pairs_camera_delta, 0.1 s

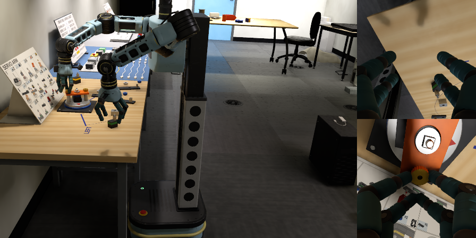R -572 -147 1836, -12 94 32, 57 33 -75, 17, tips 18 -12 128, 19 21 131, -19 5 130, -19 -5 130. L -259 -9 1432, -2 85 53, -97 -14 20, 54, tips 19 35 131, 19 -35 131, -19 -35 131, -19 35 131. Base. Camera 674, 6 -93 -37

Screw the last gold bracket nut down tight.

R: position x=-3 y=-1 z=+5 rotation rx=-0.3 ry=+8.8 rz=+4.2 grip=-15 thumb thumb_x=+0 thumb_y=+19 thumb_z=-10 index index_x=+0 index_y=-43 index_z=-26 middle middle_x=+0 middle_y=-35 middle_z=-28 ring ring_x=+0 ring_y=+35 ring_z=-28 | L: position x=+0 y=+0 z=+0 rotation rx=-0.1 ry=+0.0 rz=-0.1 grip=+1 thumb thumb_x=+0 thumb_y=-1 thumb_z=+0 index index_x=+0 index_y=+0 index_z=+0 middle middle_x=+0 middle_y=+0 middle_z=+0 ring ring_x=+0 ring_y=+0 ring_z=+0 | base forward=+0 left=+0 turn_left=+0.0
